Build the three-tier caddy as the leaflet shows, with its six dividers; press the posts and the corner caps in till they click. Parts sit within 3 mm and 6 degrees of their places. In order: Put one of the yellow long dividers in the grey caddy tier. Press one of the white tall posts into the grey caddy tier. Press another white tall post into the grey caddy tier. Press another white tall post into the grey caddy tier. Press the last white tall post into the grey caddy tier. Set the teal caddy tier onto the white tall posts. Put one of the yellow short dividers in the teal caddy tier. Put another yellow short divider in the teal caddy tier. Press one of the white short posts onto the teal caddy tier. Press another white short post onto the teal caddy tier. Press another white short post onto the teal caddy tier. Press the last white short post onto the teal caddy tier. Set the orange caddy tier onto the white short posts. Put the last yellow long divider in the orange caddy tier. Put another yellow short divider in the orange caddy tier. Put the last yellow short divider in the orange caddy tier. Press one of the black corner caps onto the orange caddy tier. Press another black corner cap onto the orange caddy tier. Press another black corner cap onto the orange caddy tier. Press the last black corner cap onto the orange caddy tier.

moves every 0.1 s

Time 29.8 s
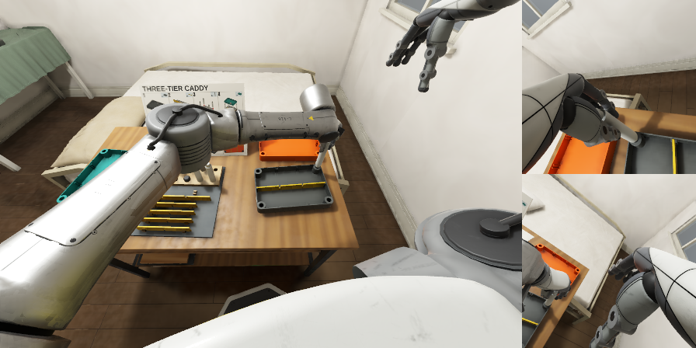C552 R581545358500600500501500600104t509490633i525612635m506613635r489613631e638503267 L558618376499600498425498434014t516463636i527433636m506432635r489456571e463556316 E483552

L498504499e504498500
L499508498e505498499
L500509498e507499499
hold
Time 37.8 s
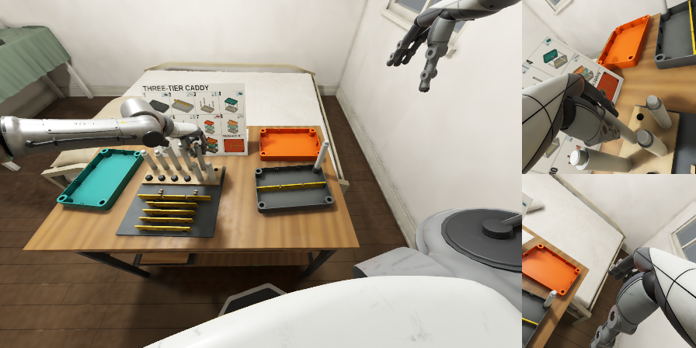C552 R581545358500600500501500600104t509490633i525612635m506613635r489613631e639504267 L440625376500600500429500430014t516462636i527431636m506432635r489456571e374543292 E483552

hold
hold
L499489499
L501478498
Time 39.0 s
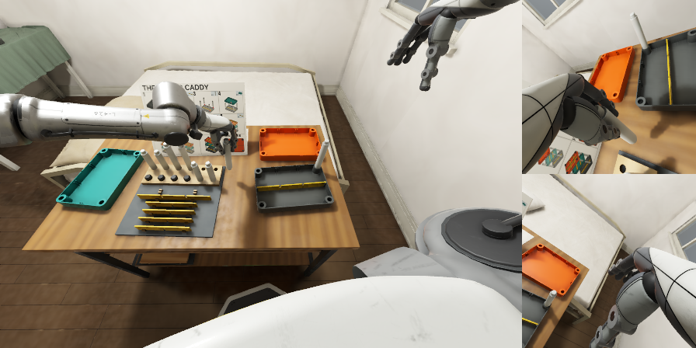C552 R581544358500600500501500600104t509490633i525612635m506613635r489613631e639504267 L473612365499600499424499436014t517461636i527430637m506431635r489456571e383537299 E483552

L553501481500504500500
L553502482500504500500
L553502482500504500500e532507520
L553501481500504500500
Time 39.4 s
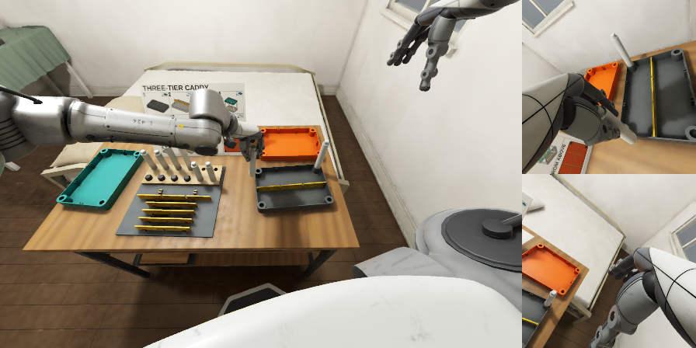C552 R581545358500600500501500600104t509490633i525612635m506613635r489613631e639504267 L495614358498600499420498440014t517461636i527430637m506431635r489456571e395541307 E483552

R499499498 L552500481500504500500
L552501481500504500500
L553501482500504500500
L553501482500504500500
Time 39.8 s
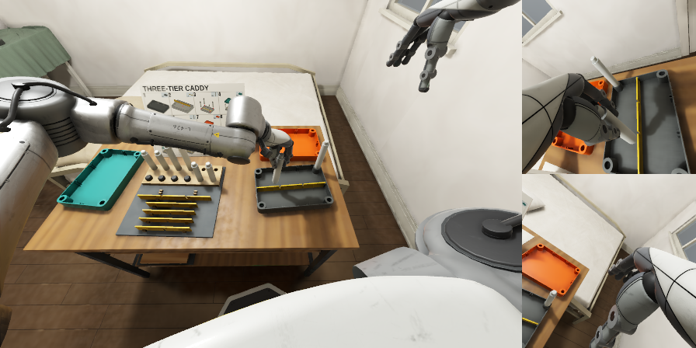C552 R581545358500600500501500600104t509490633i525612635m506613635r489613631e638504268 L517615351498600498417497445014t517461636i527430637m506431635r489456571e410545314 E483552

L553501482501504500500e545505512
L552501482501504500500e546504510
L552501481500504500500e548503508
L553500482500503500500
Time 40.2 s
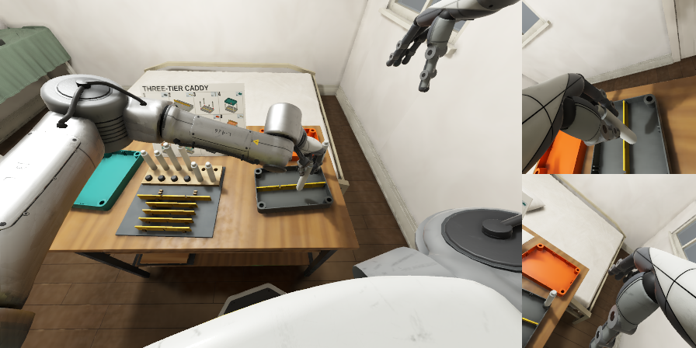C552 R581545358500600500501500600104t509490633i525612635m506613635r489613631e638504268 L539615344497600498414496449014t517461636i527430637m506431635r489456571e429546318 E483552

L553500482501504499500
L551501482501504499500
L544502484500503500500
L534502487500502500500e536495497
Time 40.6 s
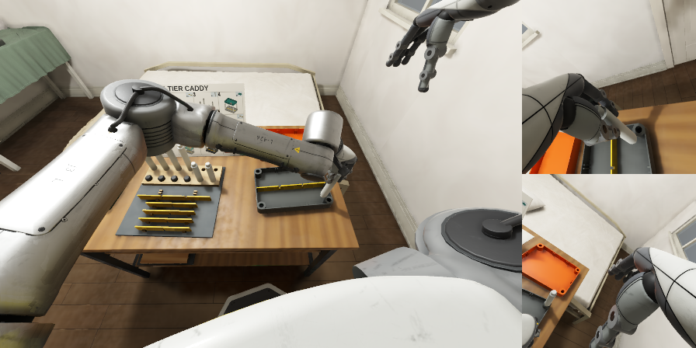C552 R581545358500600500501500600104t509490633i525612635m506613635r489613631e638504268 L559617337496600498412495453014t517461636i527430637m506431635r489456571e449548319 E483552

L519501493e523492498
hold
hold
hold
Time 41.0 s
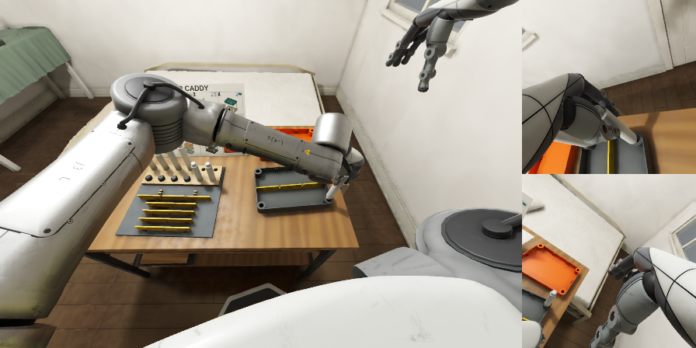C552 R581545358500600500501500600104t509490633i525612635m506613635r489613631e638504268 L562617337496600498411496454014t517461636i527430637m506431635r489456571e454546318 E483552

L499499498
hold
L498500499500500497500
L496503500499500493500
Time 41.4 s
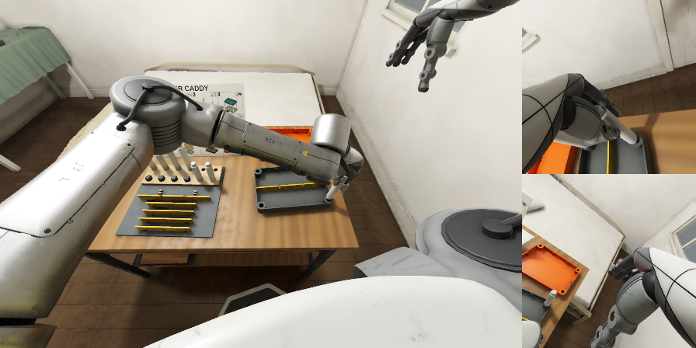C552 R581545358500600500501500600104t509490633i525612635m506613635r489613631e638504268 L561617337499600498411498454014t517461636i527430637m506431635r489456571e453547319 E483552

L495506500498500492500
L497506499
L499507499
L500509498
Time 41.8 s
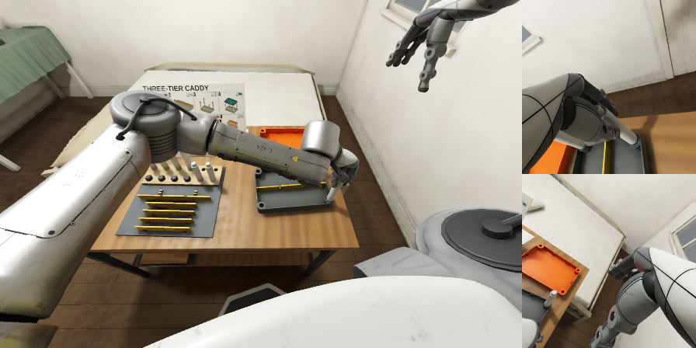C552 R581545358500600500501500600104t509490633i525612635m506613635r489613631e638504268 L561620337505600497411503454014t517461636i527430637m506431635r489456571e449552319 E483552

L500508498
L499504499
hold
hold
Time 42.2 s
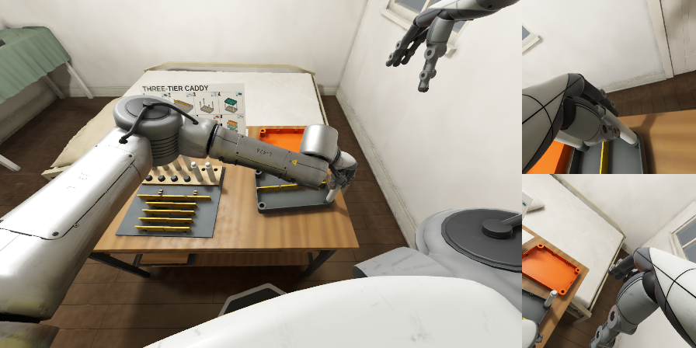C552 R581545358500600500501500600104t509490633i525612635m506613635r489613631e638504268 L561622337505600497411503454014t517461636i527430637m506431635r489456571e449555318 E483552

hold
L499504499
L499509499
L499511498
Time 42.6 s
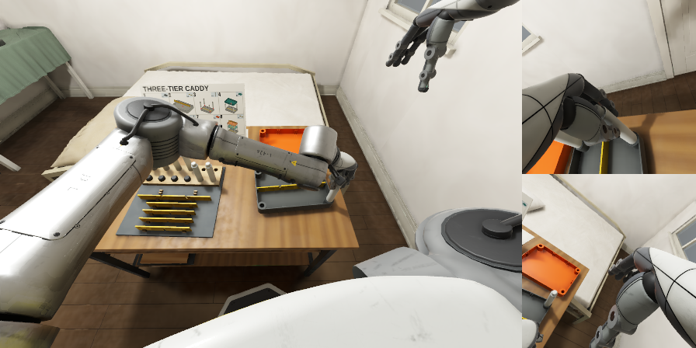C552 R581545358500600500501500600104t509490633i525612635m506613635r489613631e638504268 L561623337505600497411503454014t517460636i527430637m506431635r489456571e449555319 E483552

L499514499
L499514499
L499512499
L499507499
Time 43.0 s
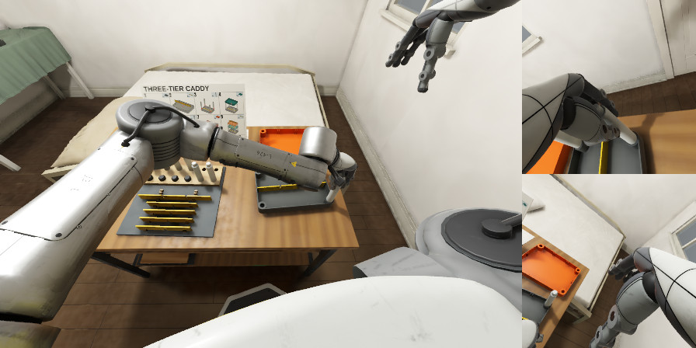C552 R581545359500600500501500600104t509490633i525612635m506613635r489613631e639504269 L562623337506600497411504454014t517460636i528430637m506431635r489456571e450556319 E483552

L499501499
L499500499
hold
hold
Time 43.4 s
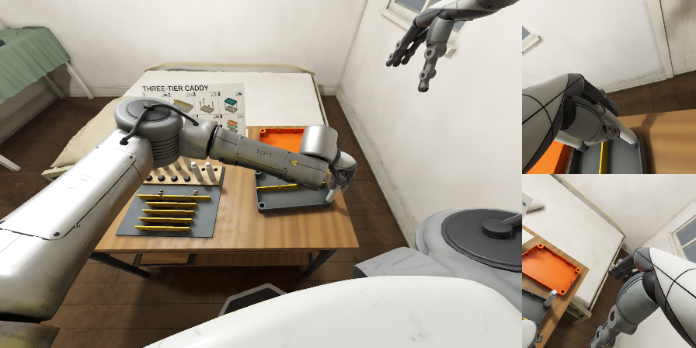C552 R581545358500600500501500600104t509490633i525612635m506613635r489613631e638504268 L561623337505600497411503454014t517460636i528430637m506431635r489456571e449555318 E483552

hold
L499505499
L499509499
L499513499
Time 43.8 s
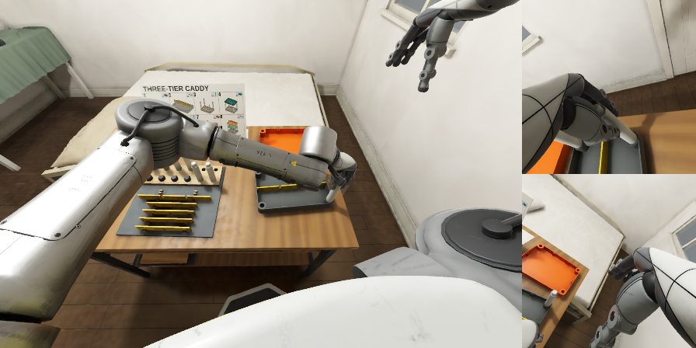C552 R581545358500600500501500600104t509490633i525612635m506613635r489613631e638504269 L561623337505600497411503454014t517460636i528430637m506431635r489456571e449556319 E483552

L499516499
L499517499
L499515499t503485493
L499507499t504483492
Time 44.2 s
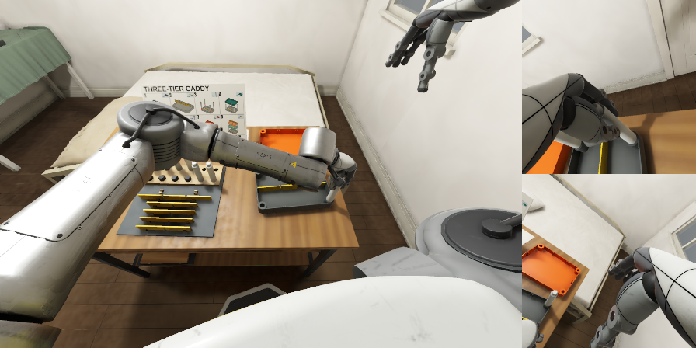C552 R581545359500600500501500600104t509490633i525612635m506613635r489613631e639504269 L562624338506600497411504454014t517461635i528430636m506431634r489456571e450557319 E483552

L499500499t504479491
L498498498t506471487
Lt506468486
hold
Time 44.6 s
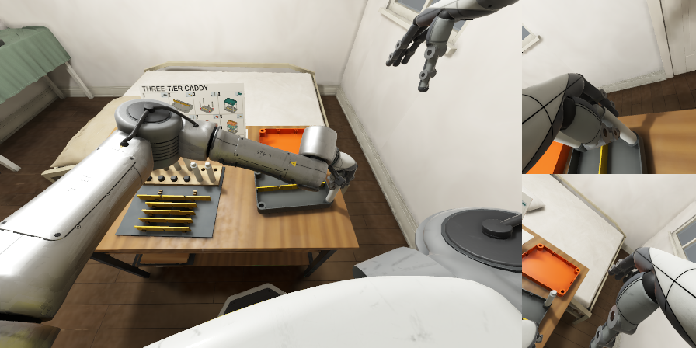C552 R581545358500600500501500600104t509490633i525612635m506613635r489613631e638504268 L561623337505600497411503454014t517461634i528431636m506432634r489456571e449556318 E483552

L499499498
hold
Lt505475490i498510497m500511495
Lt502490497i499504499m500504498
Lt500501500i500499500m500499500
hold
L499498499i500499500m500499500
L499486499t500500499i500499500m500499500e501487501
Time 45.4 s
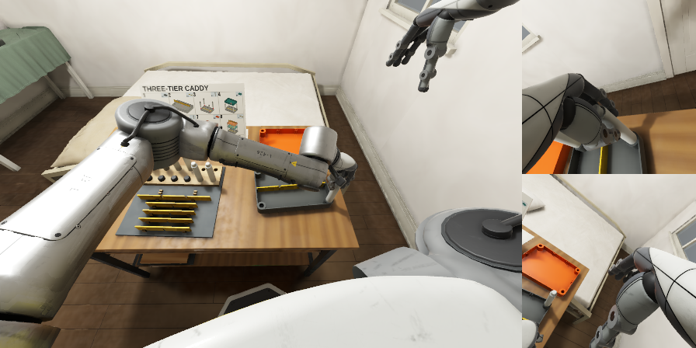C552 R581545358500600500501500600104t509490633i525612635m506613635r489613631e638504268 L561623337505600497411503454018t516464635i528429637m506430634r489456571e449556318 E483552

L499471499t500502500i500497500m500497500e500474502
L499457498t499508499i499495499m500494500
L496453499t498511500i498495499m500491501
L478464504500499501500t499508500i498497499m501494501
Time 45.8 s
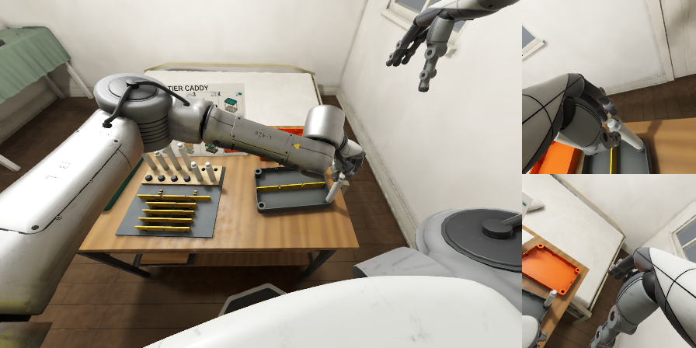C552 R581545358500600500501500600104t509490633i525612635m506613635r489613631e638504268 L561608337505600497411503454030t515471634i527424636m506424635r489456571e448544319 E483552

L458482511500498501500i499500500
L445494515500497500500m501501500
L442500516500497500500m500502500e451494496
L442502515500496501500m500502500e452494493
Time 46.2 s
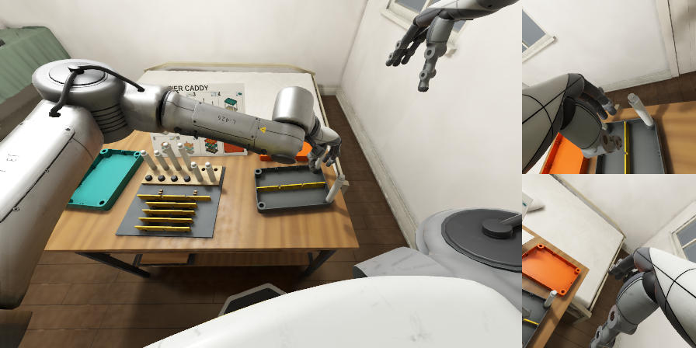C552 R581545358500600500501500600104t509490633i525612635m506613635r489613631e638504268 L541604342505600498413503451035t514474634i526424636m507422635r489456571e430540318 E483552

Re500501502 L444502515500496501500m500502500
L444501515499497501500
L443500515500497501500
L442503514500496502500
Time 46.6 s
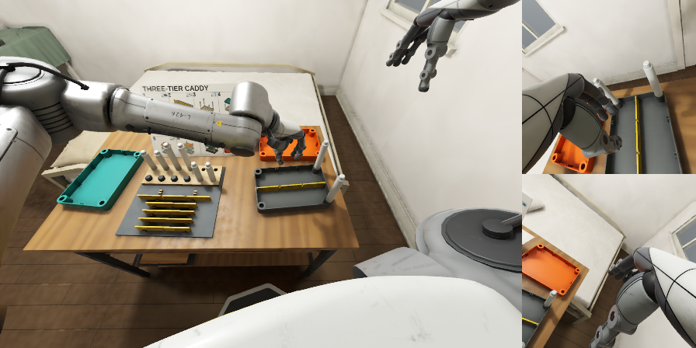C552 R581545358500600500501500600104t509490633i525612635m506613635r489613631e638504268 L518604349504600498416503447034t514474634i526424636m507424635r489456571e410538314 E483552

L442502515500496502500
L444501515500497501500
L444501515500497501500
L444500516500496501500
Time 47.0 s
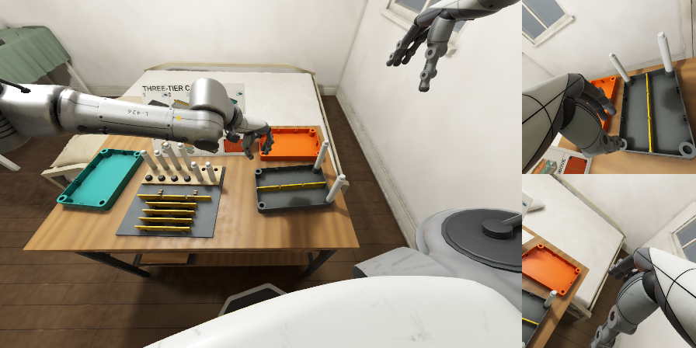C552 R581545358500600500501500600104t509490633i525612635m506613635r489613631e639504268 L495605356503600499418502442034t514474634i526424636m507424635r489456571e394536306 E483552

L444500515500496501500e472491481
L443501515500496501500e475489481
L444501515500497501500
L444500515500497501500
